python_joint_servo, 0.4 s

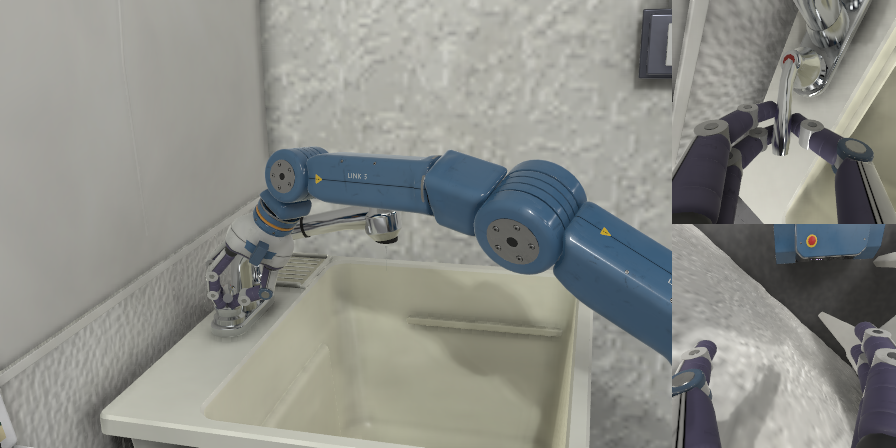R joints 171 0 119 0 -52 -90, 432 -225 863, -3 0 -100, 0 100 0, 126, tips 0 -75 146, 12 74 147, -12 74 147. L joints 135 32 42 -28 -52 43, 711 600 948, 48 31 -82, -33 -81 -49, 3, tips 0 11 145, 12 -13 147, -12 -5 146. Torso joints 503. Camera -365 984 1392, 85 -44 -29, -47 -88 -3
right.servo_j([2.985, 0.001, 2.083, -0.001, -0.912, -1.570])
right.gripper.move(0.126)
right.move_thumb(0.000, -0.075, 0.146)
right.move_index(0.012, 0.074, 0.147)
right.move_middle(-0.012, 0.074, 0.147)
left.servo_j([2.351, 0.552, 0.742, -0.493, -0.914, 0.743])
left.gripper.move(0.003)
left.move_thumb(0.000, 0.011, 0.145)
left.move_index(0.012, -0.013, 0.147)
left.move_middle(-0.012, -0.005, 0.146)
torso.move(0.503)

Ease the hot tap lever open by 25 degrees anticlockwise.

right.servo_j([2.988, 0.006, 2.087, -0.007, -0.910, -1.568])
left.servo_j([2.352, 0.530, 0.739, -0.508, -0.958, 0.914])
left.gripper.move(0.000)
left.move_thumb(0.000, -0.007, 0.136)
left.move_index(0.012, 0.005, 0.139)
left.move_middle(-0.012, 0.010, 0.140)
